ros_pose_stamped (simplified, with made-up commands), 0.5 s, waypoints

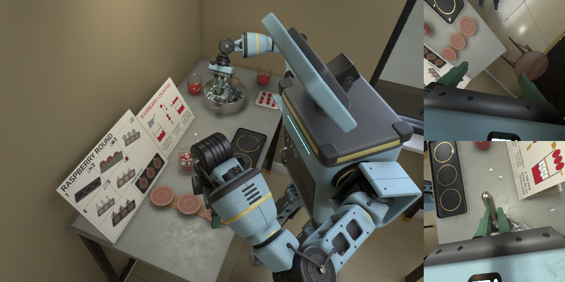R 246 -551 1026, 31 44 -84, 82 -57 -1, 15. L 440 180 1248, 0 0 -100, 1 100 0, 110. Base. Camera 542 608 1970, -16 -66 -74, -98 22 1
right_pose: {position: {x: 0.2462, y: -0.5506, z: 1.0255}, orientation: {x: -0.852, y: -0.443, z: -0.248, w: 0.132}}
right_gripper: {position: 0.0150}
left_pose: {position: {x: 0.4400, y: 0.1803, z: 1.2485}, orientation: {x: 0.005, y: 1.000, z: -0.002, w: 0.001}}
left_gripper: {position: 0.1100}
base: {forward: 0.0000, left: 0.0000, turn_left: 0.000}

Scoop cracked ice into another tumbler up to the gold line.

right_pose: {position: {x: 0.2394, y: -0.5599, z: 0.9994}, orientation: {x: -0.845, y: -0.438, z: -0.271, w: 0.143}}
right_gripper: {position: 0.0000}
left_pose: {position: {x: 0.4399, y: 0.1800, z: 1.2480}, orientation: {x: 0.005, y: 1.000, z: -0.002, w: 0.001}}
base: {forward: -0.0002, left: -0.0001, turn_left: 0.000}
